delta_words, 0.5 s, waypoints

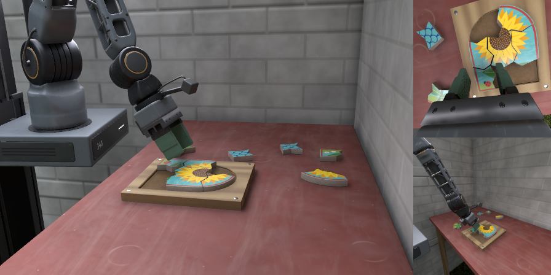R -67 256 789, 49 86 -15, -27 -1 -96, 52. Camera 1176, -1 29 96, 100 3 0

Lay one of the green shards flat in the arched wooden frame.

R up 12 away 26 tipaway 3 cw 18 tipleft 2 open 35
